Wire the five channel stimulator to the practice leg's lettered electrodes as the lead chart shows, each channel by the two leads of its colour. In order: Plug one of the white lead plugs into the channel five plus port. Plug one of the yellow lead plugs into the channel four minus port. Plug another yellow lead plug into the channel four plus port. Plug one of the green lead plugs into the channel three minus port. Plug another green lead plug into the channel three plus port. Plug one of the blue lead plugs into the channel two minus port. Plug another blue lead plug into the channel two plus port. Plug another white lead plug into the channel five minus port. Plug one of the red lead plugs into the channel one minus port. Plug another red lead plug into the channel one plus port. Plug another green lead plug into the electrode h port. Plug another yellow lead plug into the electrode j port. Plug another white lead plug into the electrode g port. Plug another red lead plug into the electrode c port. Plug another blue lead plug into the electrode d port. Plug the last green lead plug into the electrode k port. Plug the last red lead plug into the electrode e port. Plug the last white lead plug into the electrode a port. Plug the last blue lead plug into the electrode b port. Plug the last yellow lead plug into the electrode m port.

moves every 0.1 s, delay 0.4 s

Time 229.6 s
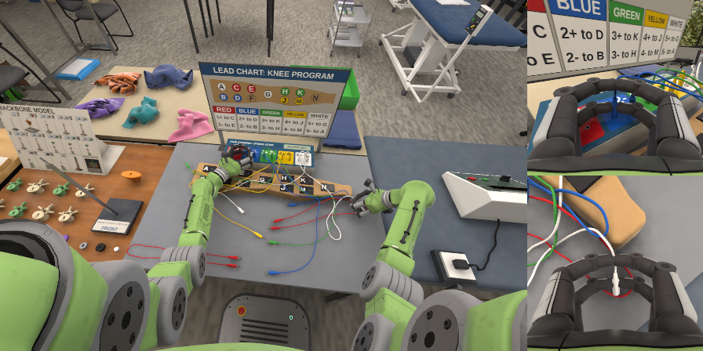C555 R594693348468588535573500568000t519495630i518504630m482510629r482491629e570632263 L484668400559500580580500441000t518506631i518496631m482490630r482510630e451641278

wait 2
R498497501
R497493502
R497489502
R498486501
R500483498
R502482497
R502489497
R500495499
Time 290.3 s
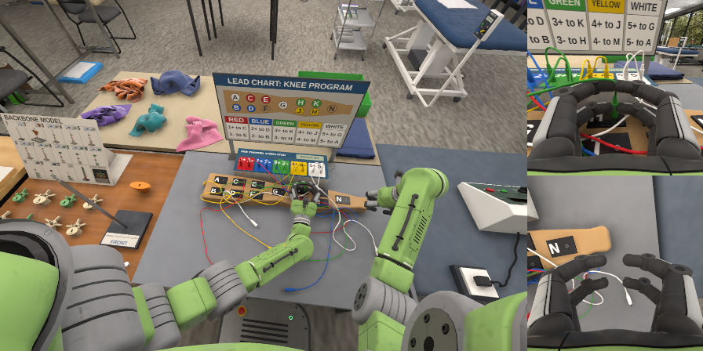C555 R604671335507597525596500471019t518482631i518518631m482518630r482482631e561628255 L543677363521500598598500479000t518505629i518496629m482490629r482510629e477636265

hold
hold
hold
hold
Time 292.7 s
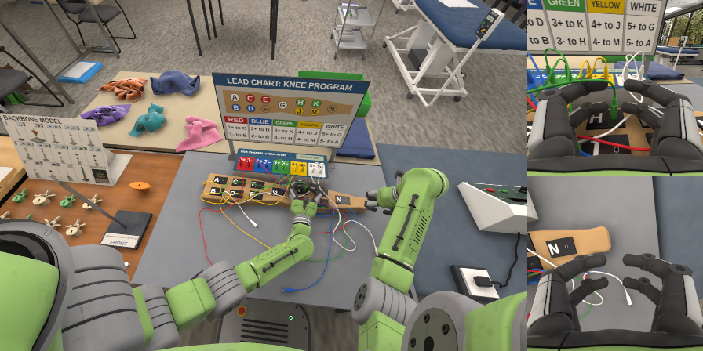C555 R604672335507597525596500471019t518482631i518518631m482518630r482482631e561628254 L543677363520500598598500480022t518519631i518481631m482482631r482518631e476636264

L493491467m500501500
L492490464
L491488467
L490480485
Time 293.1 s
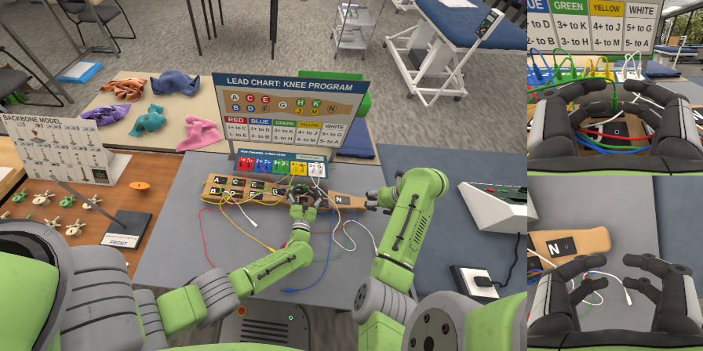C555 R604671335507597525596500471019t518482631i518518631m482518630r482482631e561628254 L541676356521501598598500479020t518517631i518482631m482481631r482518631e472636261

L488472507501500500500
L478469525501503501500
L465472533500506503500
L454476536499511505500
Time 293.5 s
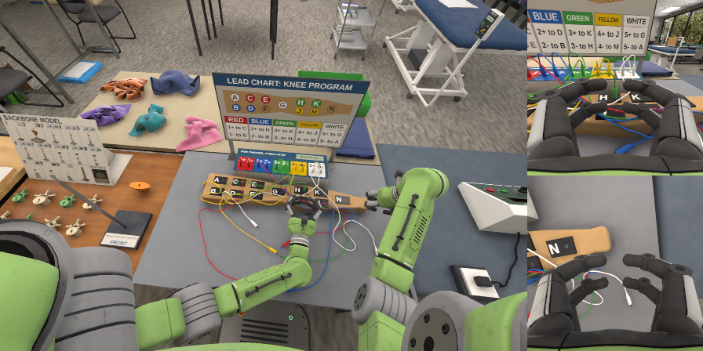C555 R604671335507597525596500471019t518482631i518518631m482518630r482482631e561628255 L538671342521501598598500479019t518517631i518482631m482482631r482518631e464636254

L451481534499514506500
L458489524499513506500
L469496515500510505500e497507486
L476499512499508504500
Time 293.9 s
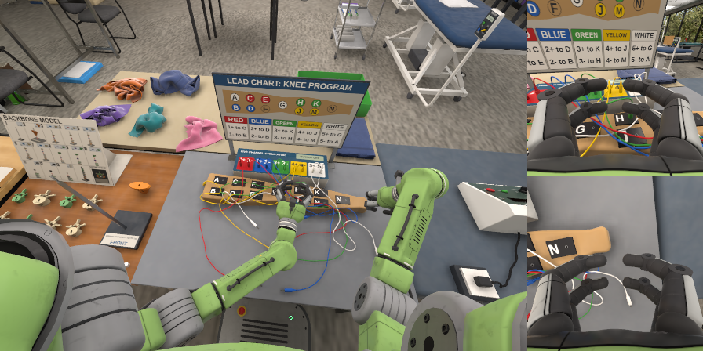C555 R604672335507597525596500471019t518482631i518518631m482518630r482482631e561628255 L528659353527502596596503473019t518517631i518482631m482482631r482518631e455632250

L476501512498507504500
L475498512499507504500e505530496
Re500497499 L465499515499512506500e504510500
L453500518498517508500
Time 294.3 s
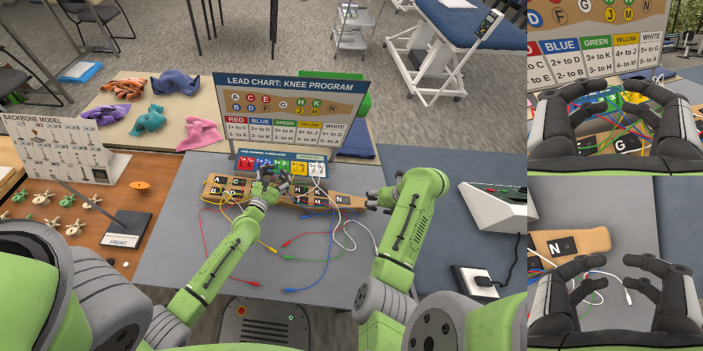C555 R604671335507597525596500471019t518482631i518518631m482518630r482482631e562628255 L513655363543506590589510456019t518517631i518482631m482482631r482518631e449631242

L444500520498521509500
L440506520497522510500
L437511517497522511500
L436514514496522511500
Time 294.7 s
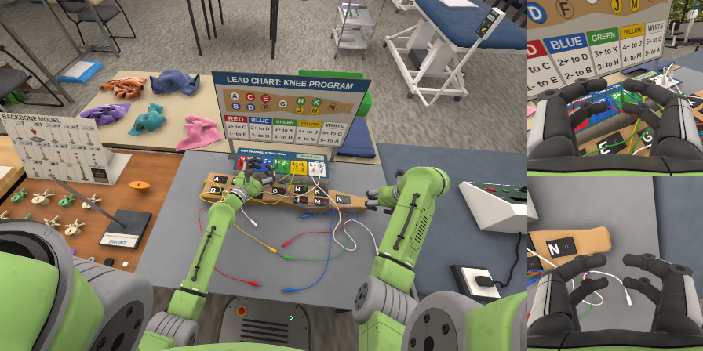C555 R604670335507597525596500471019t518482631i518518631m482518630r482482631e561628255 L500655369555512583581515444019t518517631i518482631m482482631r482518631e451642241

L436517510496522511500
L438520505496522512500
L440524500496521511500
L442528496496519510500
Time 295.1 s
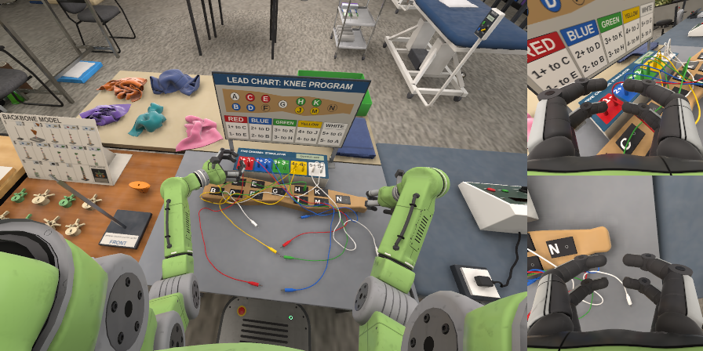C555 R604671335507597525596500471019t518482631i518518631m482518630r482482631e561627254 L475658377575523562557524421019t518517631i518482631m482482631r482518631e450642260

L450530491497516509500
L459530487497512508500
L473527485497507505500
L485522484498503503500e487494507
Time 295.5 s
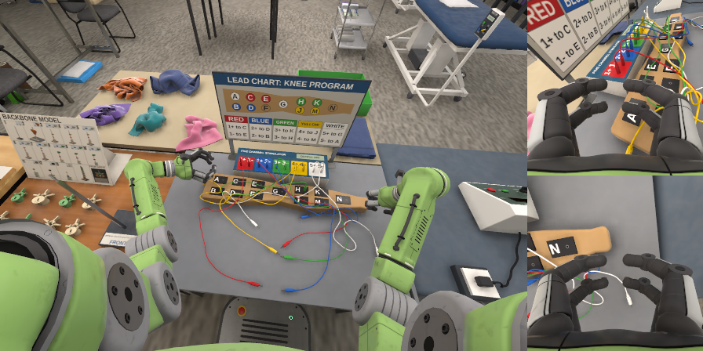C555 R604670335507597525596500471019t518482631i518518631m482518630r482482631e562627254 L449667378586536536527527408019t518517631i518482631m482482631r482518631e434633285

L494515488e496503499
L499507494
hold
hold
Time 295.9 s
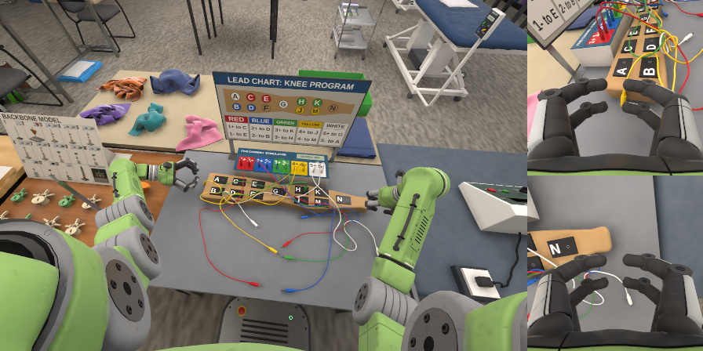C555 R604670334507597525596500471019t518482631i518518631m482518630r482482631e562627254 L434679372587543522511526404019t518517631i518482631m482482631r482518631e419620299

hold
hold
hold
L501498499
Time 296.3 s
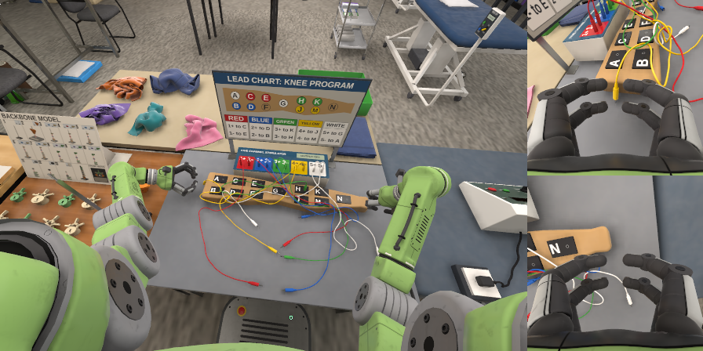C555 R604669335507597525596500471019t518482631i518518631m482518630r482482631e562627254 L433682370587545521510526404019t518517631i518482631m482482631r482518631e418620299

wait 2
L502499499
L509501499
L516504499
L519506500
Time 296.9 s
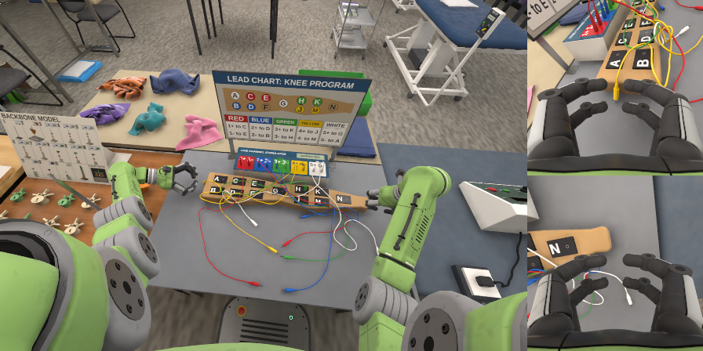C555 R604669335507597525596500471019t518482631i518518631m482518630r482482631e562627254 L433681370587545521510526404019t518517631i518482631m482482631r482518631e418621299

L517506503
L513506502
L510504502
L506502500
